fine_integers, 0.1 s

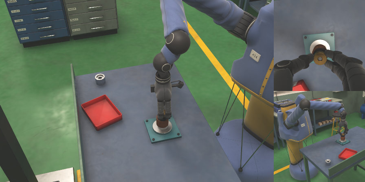R 791 -32 978, -1 0 -100, 51 86 -1, 26, tips 0 -25 176, 15 23 178, -15 24 178. Base. Camera 1359 667 1886, -40 -64 -66, -82 57 -5
79076,-3229,97786,-8271,-30217,48,2607,0,-2508,17596,1517,2293,17777,-1517,2404,17752,0,0,0

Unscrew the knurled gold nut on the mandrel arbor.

79245,-3274,97868,-1533,-31335,25,1138,0,469,16218,1517,-62,16814,-1517,145,16883,4,-2,0
